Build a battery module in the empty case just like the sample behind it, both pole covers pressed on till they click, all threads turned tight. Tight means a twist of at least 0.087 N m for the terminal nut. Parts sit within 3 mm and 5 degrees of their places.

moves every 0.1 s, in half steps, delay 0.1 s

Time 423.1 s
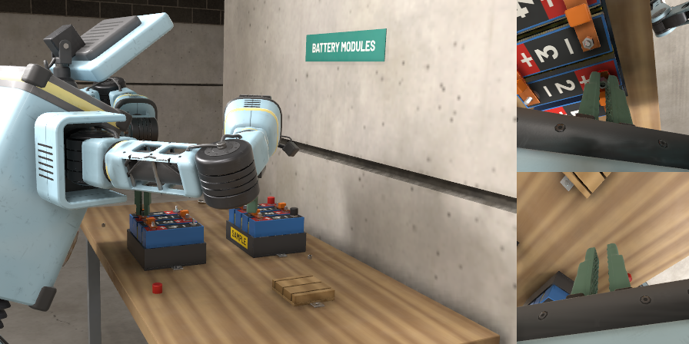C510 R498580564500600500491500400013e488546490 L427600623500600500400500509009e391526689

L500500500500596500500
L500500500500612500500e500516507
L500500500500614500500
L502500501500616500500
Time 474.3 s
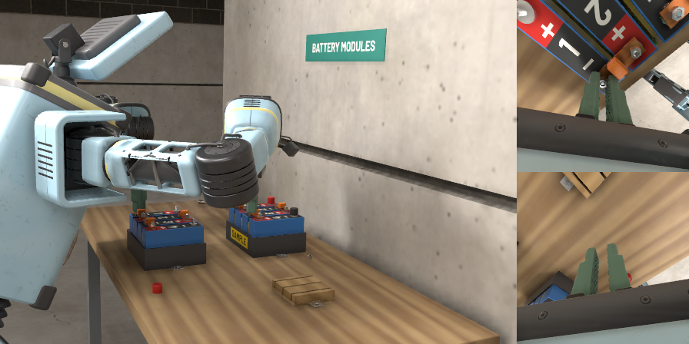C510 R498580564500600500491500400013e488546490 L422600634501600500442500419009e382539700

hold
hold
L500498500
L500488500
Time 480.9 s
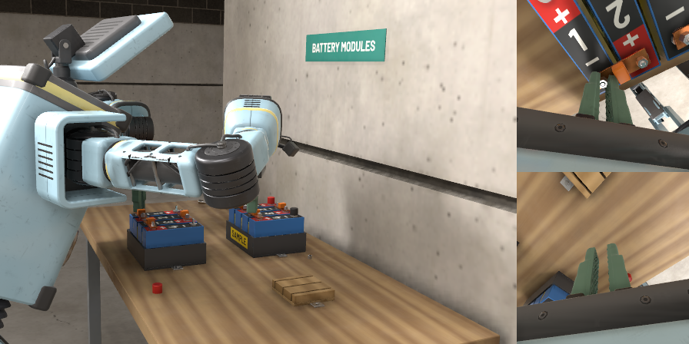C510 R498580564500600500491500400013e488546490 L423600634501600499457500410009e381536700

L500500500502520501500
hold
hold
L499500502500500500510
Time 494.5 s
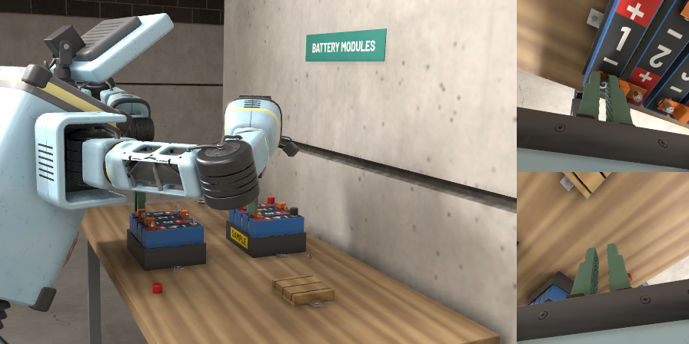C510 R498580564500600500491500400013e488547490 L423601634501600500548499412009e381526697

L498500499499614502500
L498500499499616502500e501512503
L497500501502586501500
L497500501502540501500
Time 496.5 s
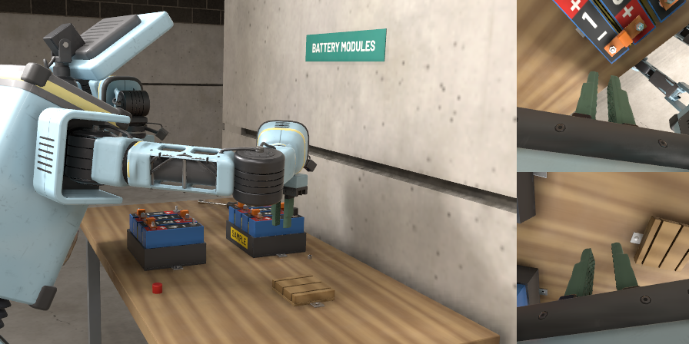C510 R518598598499600500583501444023e501552521 L417583641501600500451500413013e372520701

R561554600501408498500e507518612 L437492593500456500500
R559550596501412498500e498514611 L435500596500456500500
R556540592501416498500e489510615 L432500597499454502500
R547528580501428498500e482504606 L431500599499452502500
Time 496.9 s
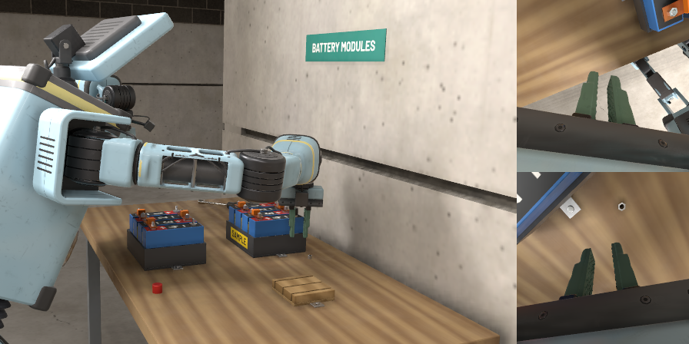C510 R530610620499600500600501508023e502557545 L403581662501600499482500402013e346522710

R535522558501446498500 L427500605502450501500
R521512534501468498500 L424500606502450501500
R511502513501486498500 L424500606502448501500
L427500605501450503500
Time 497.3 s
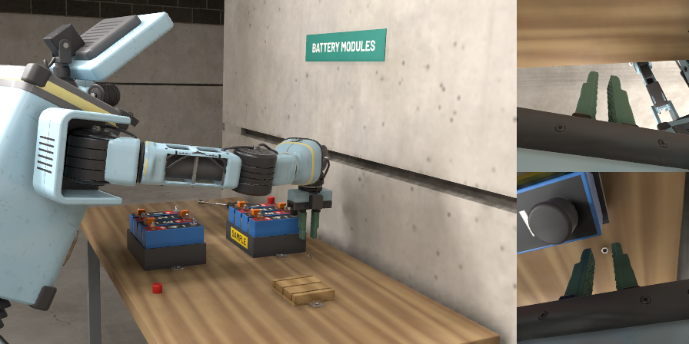C510 R536614631499600500591501541023e498557564 L386581684501600500520499402013e317531711

L432500601501452503500
L443500587502460501500
L460500562502472501500
L478500536502484501500
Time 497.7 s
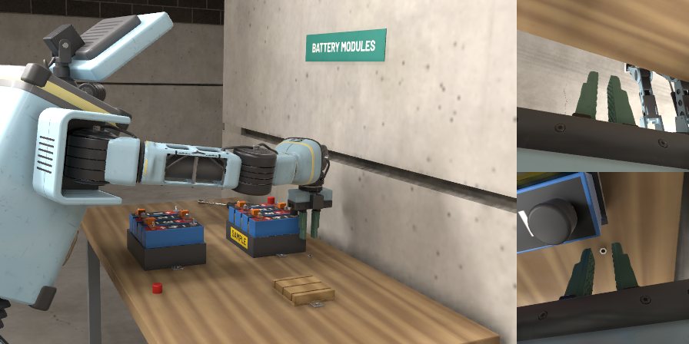C510 R536613631500600500591500542023e498557564 L372581704500600500551500414013e297540705

L492500514
L498500503500498500500
L502500501
hold
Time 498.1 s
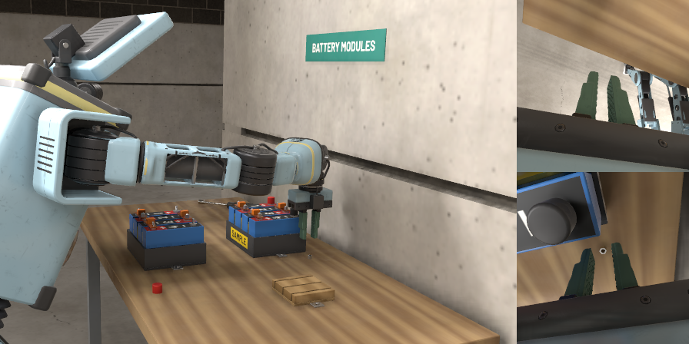C510 R536613631500600500591500542023e498557564 L370581707500600500555500417013e294541704

R501502498500496500500
R503502495500484500500
R503510488500468500500
R502528480500450500500
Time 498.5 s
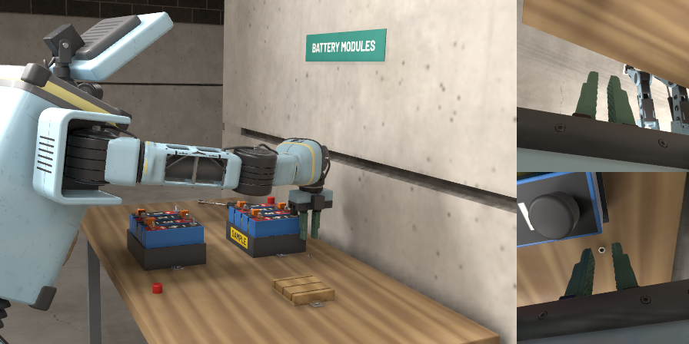C510 R536614630500600500587500549023e498558564 L370581707500600500555500417013e294541704

R504542479500446500500
R503548483500460500500
R502542492500478500500
R500530496
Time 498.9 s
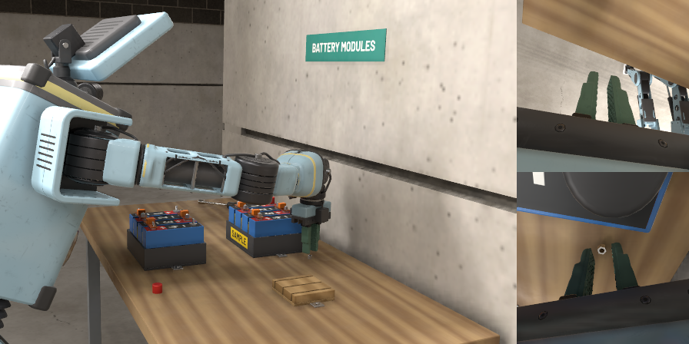C510 R537623626500600500566500575023e499561560 L370581707500600500555500417013e295541704

R500516500
hold
hold
hold
R500500500500500500477
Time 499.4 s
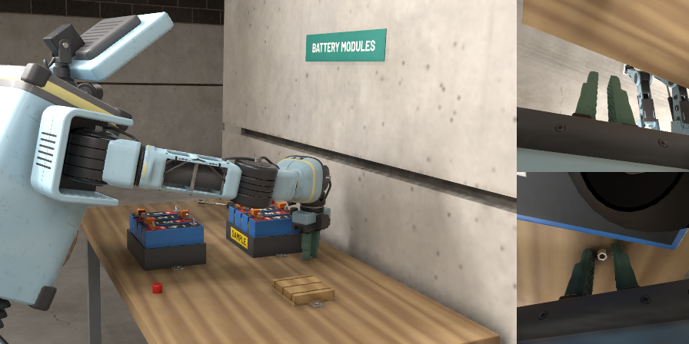C510 R537626626500600500565500576023e498564560 L370581707500600500555500417013e295541704

hold
hold
hold
R500496500
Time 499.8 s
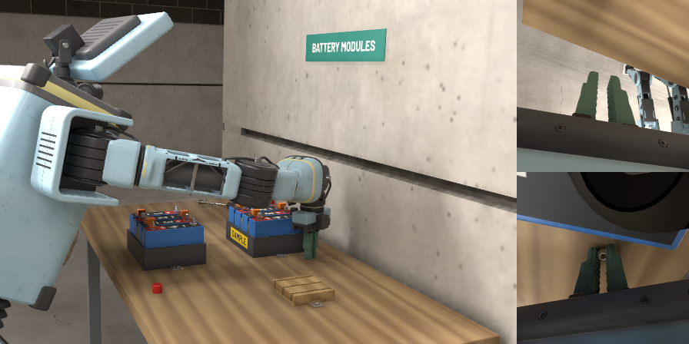C510 R537626626500600500565500576009e498564560 L370581707500600500555500417013e295541704

R500486500
R500470500
R500450500e506470494
R500442500
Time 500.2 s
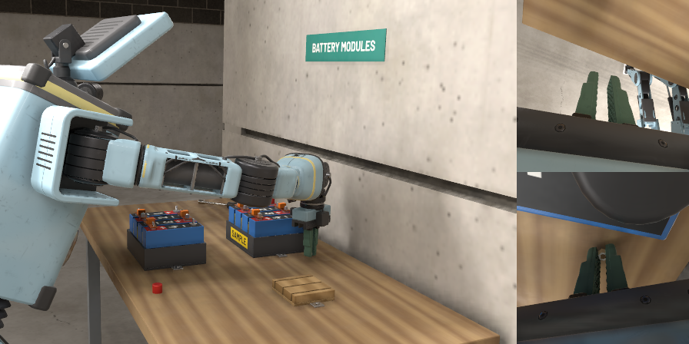C510 R537623626500600500565500576009e499562559 L370581707500600500555500416013e295541704

R500454500
R500474500
R500488500 L500500500
hold
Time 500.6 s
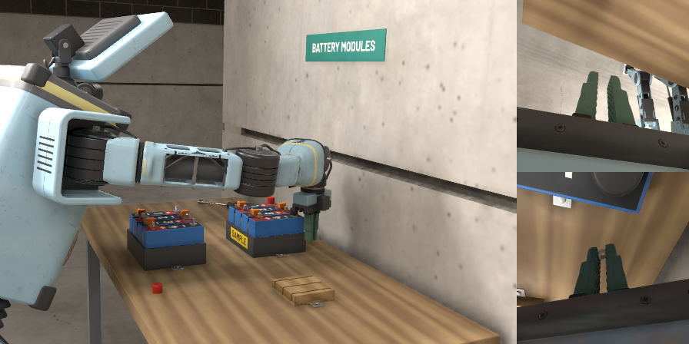C510 R537613626500600500565500576009e499557559 L370581707500600500555500417013e295541704

hold
B500500498
B500500490
B500500477
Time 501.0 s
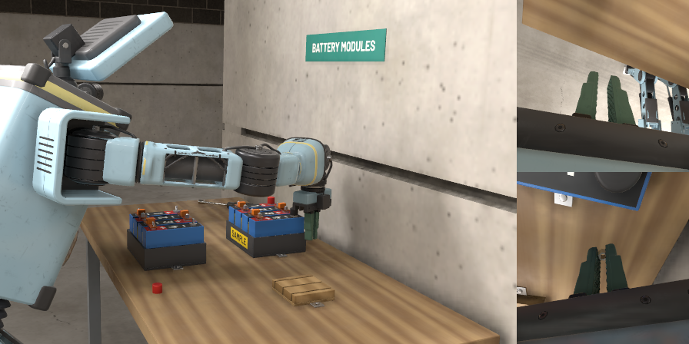C510 R537613625500600500565500576009e499557558 L371581707500600500555500416013e295541704

B500500463
B500500452
B500500442
B500500434
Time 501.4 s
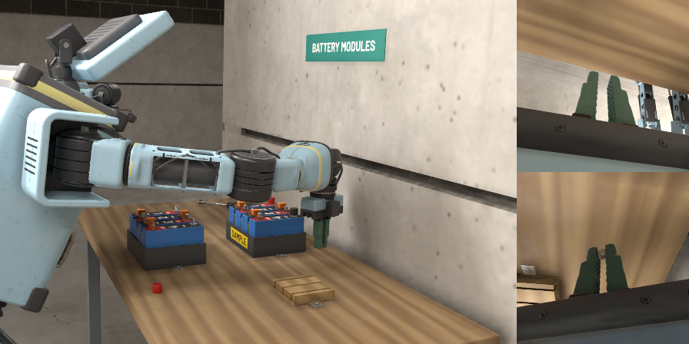C510 R542613604500600500574500567009e497557545 L387581706500600500544500410013e308541711

B501500429
B501500426
B500500426
B500500428
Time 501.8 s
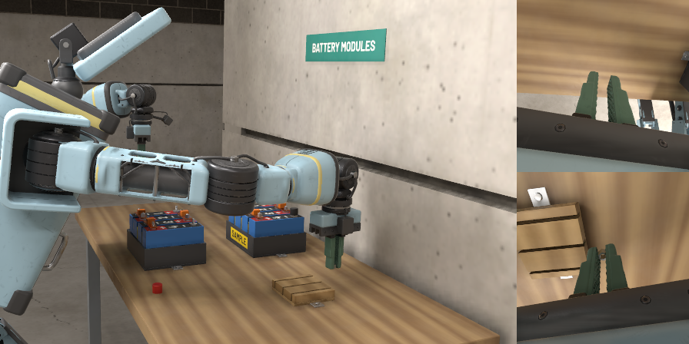C510 R545613565500600500587500550009e488557518 L416581698500600500523500403013e339541720

B500500434
B500500442
B500500451
B500500463
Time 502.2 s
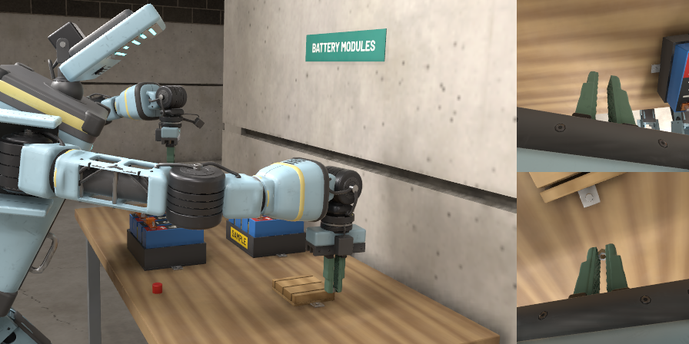C510 R540613530500600500595500532009e474557494 L438581686500600500504500400013e369541722

B500500476
B500500489
hold
hold
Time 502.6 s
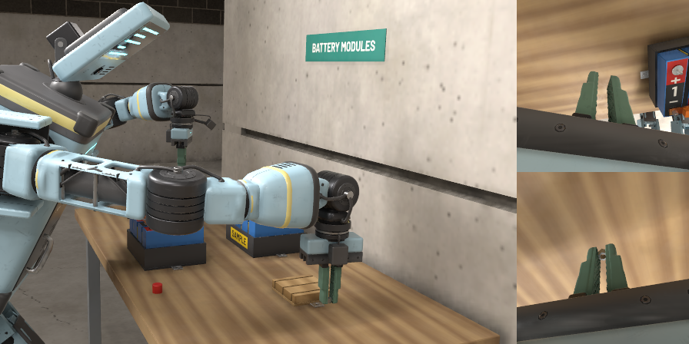C510 R537613519500600500597500526009e467557485 L445581681500600500498500400013e381541721

hold
hold
R487498511500490500500
R470496526500476500500
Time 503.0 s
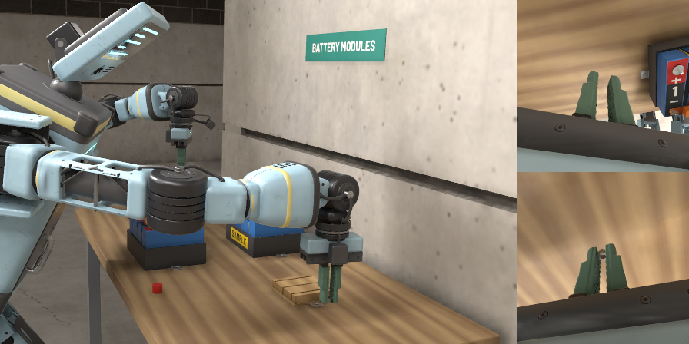C510 R537613520500600500596500527009e468557485 L445581681500600500498500400013e381541721

R446494547500456500500
R424490564502438501500
R411486577501428503500
R406482581499424502500e496492491
